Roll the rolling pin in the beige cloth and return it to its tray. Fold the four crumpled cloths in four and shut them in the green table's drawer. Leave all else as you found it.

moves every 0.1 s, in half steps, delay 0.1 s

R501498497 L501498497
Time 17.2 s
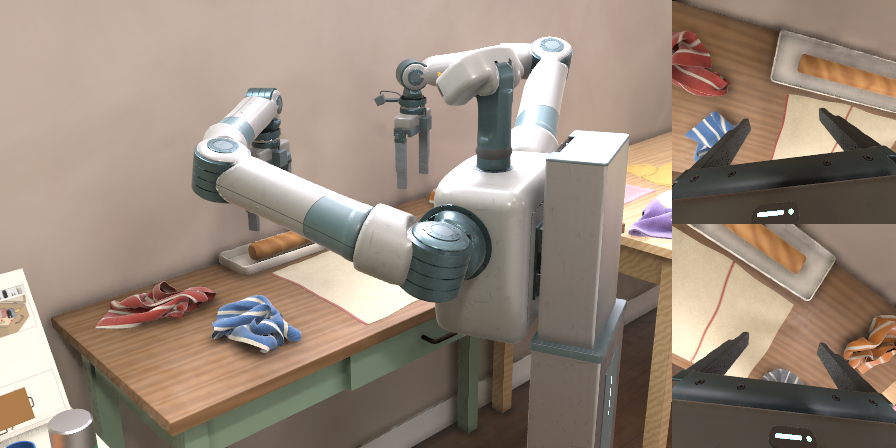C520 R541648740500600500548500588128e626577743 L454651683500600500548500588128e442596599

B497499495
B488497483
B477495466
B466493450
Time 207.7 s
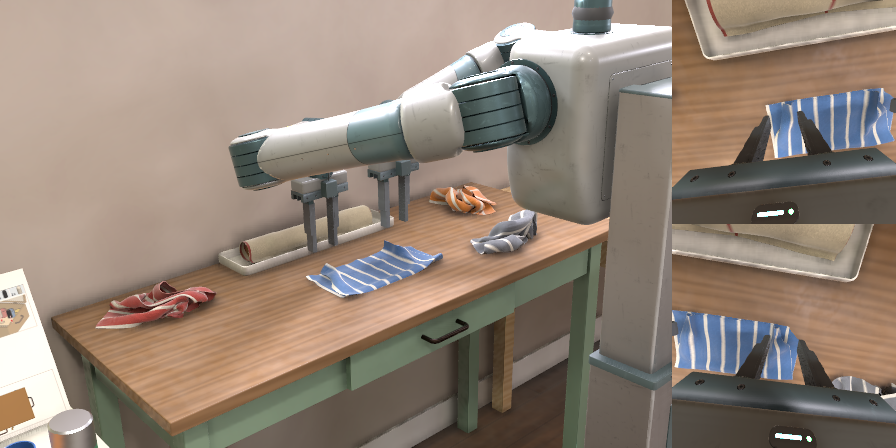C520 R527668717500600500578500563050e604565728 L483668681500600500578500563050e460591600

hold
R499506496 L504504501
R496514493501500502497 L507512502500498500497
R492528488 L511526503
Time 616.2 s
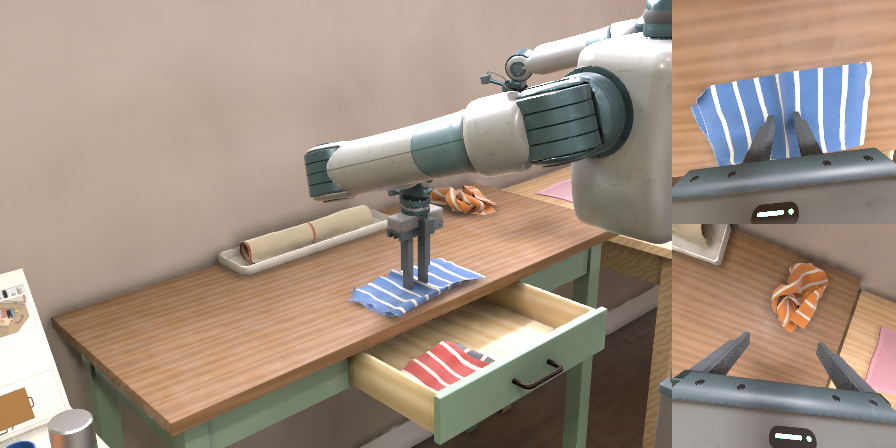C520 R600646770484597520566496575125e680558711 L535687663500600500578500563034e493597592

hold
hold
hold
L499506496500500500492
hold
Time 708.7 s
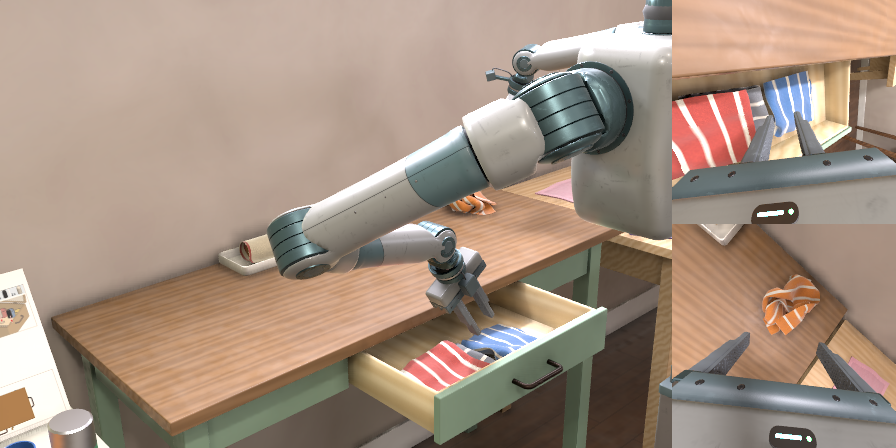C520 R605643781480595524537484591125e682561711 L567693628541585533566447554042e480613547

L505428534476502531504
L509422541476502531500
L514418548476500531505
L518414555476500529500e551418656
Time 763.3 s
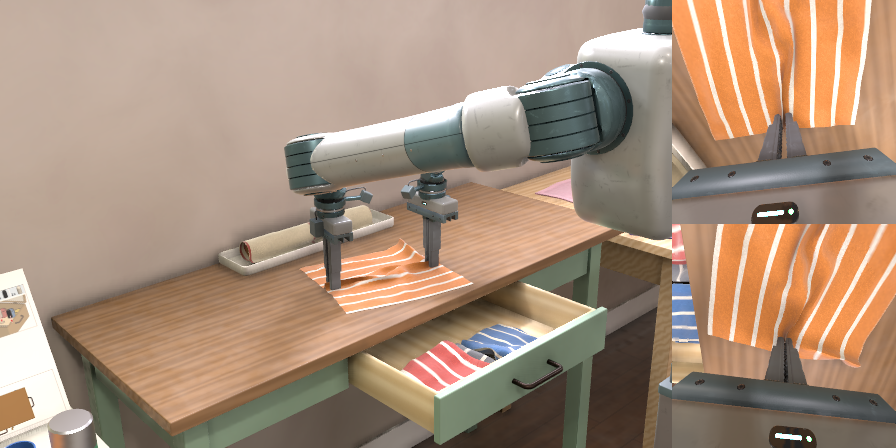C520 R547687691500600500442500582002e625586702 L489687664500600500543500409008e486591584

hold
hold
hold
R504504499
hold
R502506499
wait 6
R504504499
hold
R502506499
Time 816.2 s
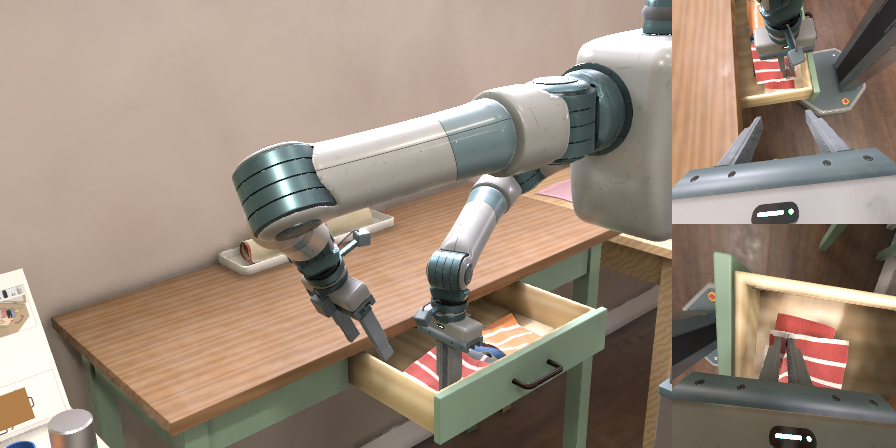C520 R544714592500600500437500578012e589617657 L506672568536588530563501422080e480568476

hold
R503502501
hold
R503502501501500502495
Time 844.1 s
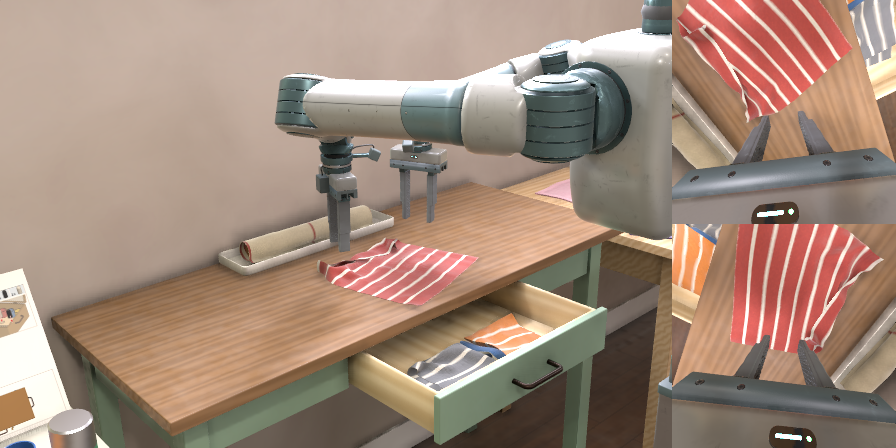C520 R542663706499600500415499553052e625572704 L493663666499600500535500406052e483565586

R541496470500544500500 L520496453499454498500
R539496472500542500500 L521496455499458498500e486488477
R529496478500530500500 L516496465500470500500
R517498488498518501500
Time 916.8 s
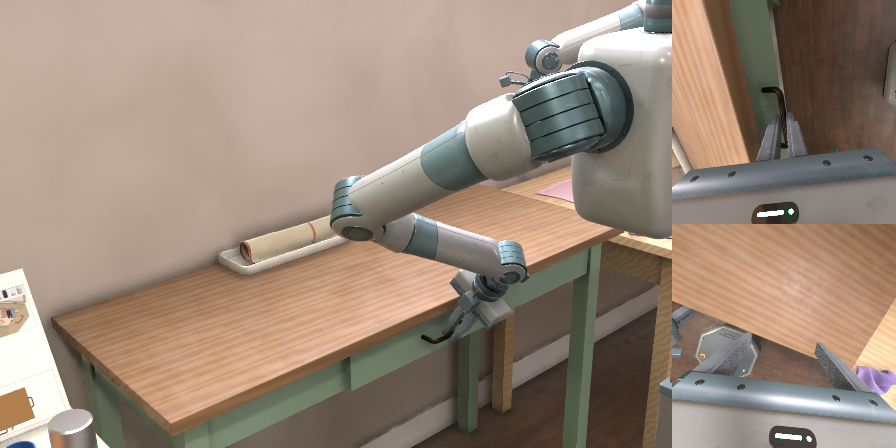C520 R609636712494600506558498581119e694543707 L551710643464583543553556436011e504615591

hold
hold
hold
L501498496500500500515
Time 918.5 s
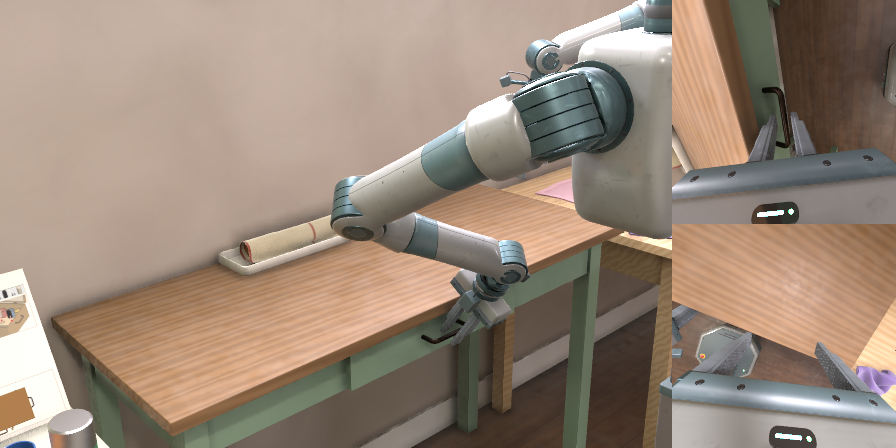C520 R609636712494600506558498581119e694543706 L551709643464582543552557436026e504615592

hold
L502488493
L506476487
L514458479502502499500
L522446470502502499504
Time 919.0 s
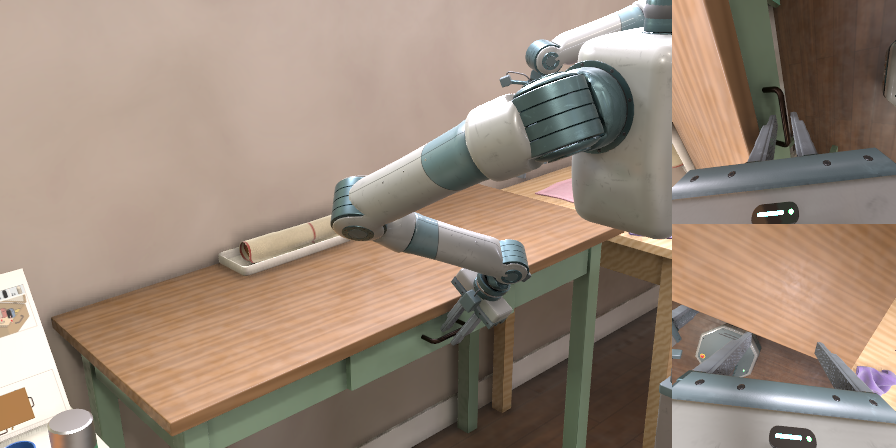C520 R609636712494600506558498581119e694543706 L552708643464582543552557436026e504615592

L529438461499502498500e494482508
L534436457497500497511e498480513
L534436457494500496500
L531436458492500494535
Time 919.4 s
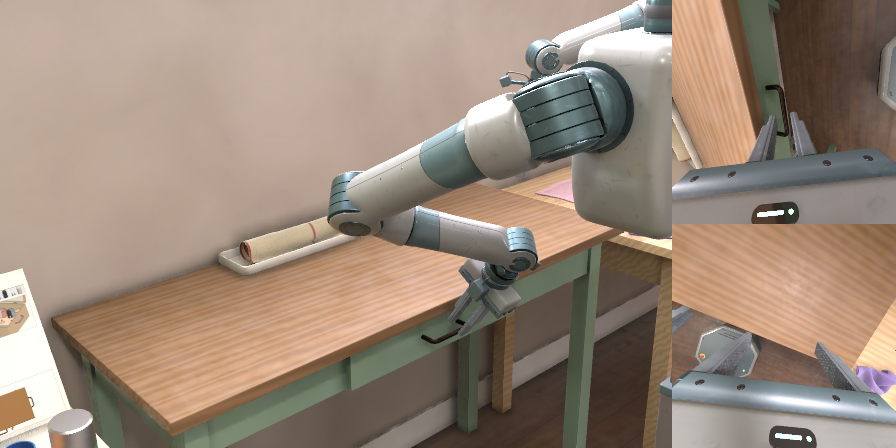C520 R609636711494600506558498581119e694543706 L556699638465583544552556436026e503612592

L522436459486500490500
L514434460483500487538
L506432460478500484500
L502428461477500482524
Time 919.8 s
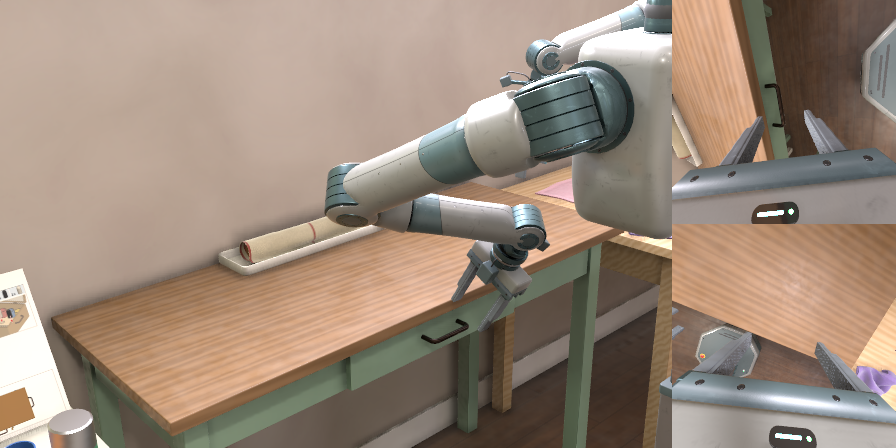C520 R609636712494600506558498581119e694543706 L560689631469587538555549432085e501608593

L500426460477500480500e454430488
L498426461477500482511e453430486
L495434466480500485500
L495448472484500489500
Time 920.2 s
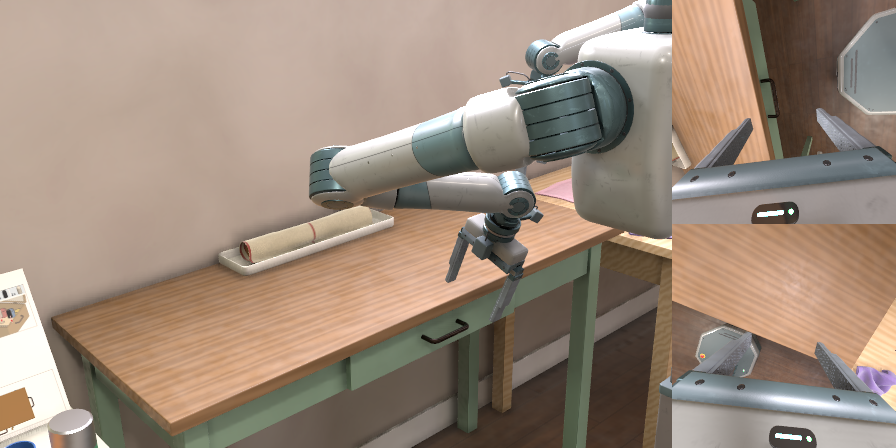C520 R609636712494600506558498581119e694543706 L560677625479594527559535427120e494598591

L496468480
L498484488494500496500
L500494494
hold
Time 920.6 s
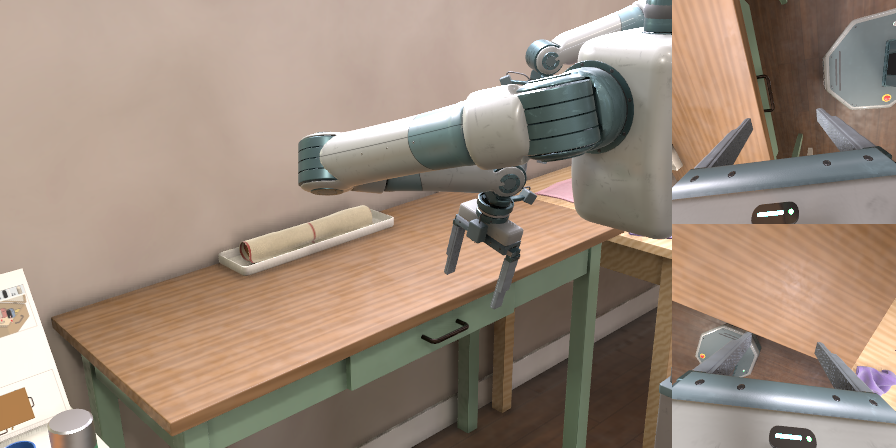C520 R609636712494600506558498581119e694543706 L560671622483596520561526425120e490592589

hold
hold
hold
hold
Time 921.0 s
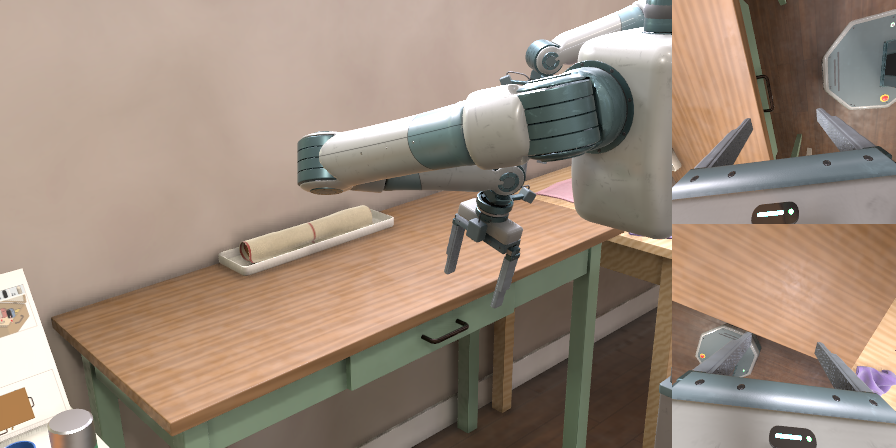C520 R609636712494600506558498581119e694543706 L560671622484597520561526425120e490592589

hold
hold
hold
hold
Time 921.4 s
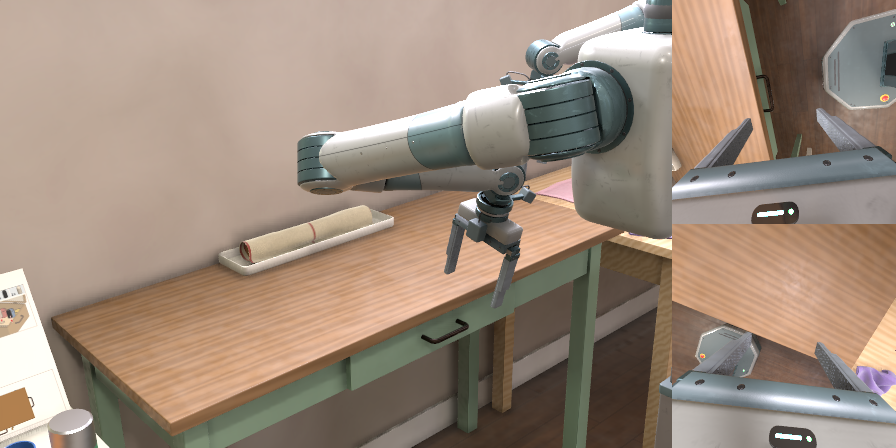C520 R609636712494600506558498581119e694543706 L560671622484597520561526425120e490592589

done
